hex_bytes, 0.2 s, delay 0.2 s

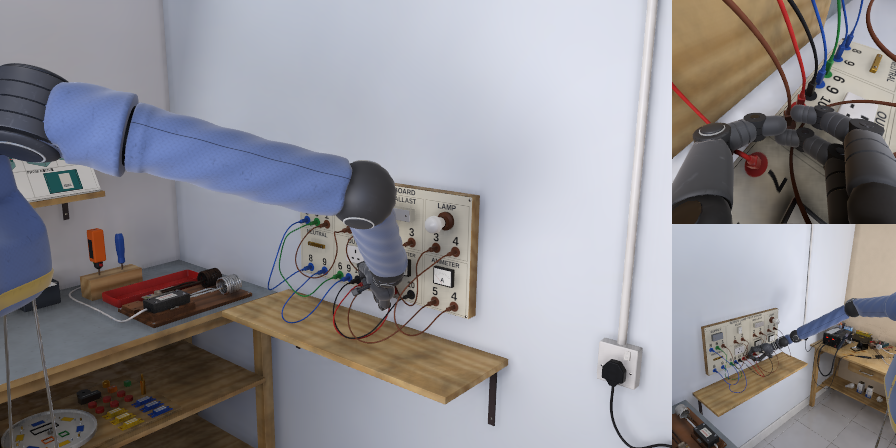R 97 643 1872, -9 45 89, -38 -84 39, 0, tips 0 -8 158, 15 17 162, -15 0 157. Base. Camera 1577, 0 24 97, 100 1 0

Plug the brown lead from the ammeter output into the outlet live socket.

8277F67F57F47F6816FEF80079B83F800846826800860834800800800
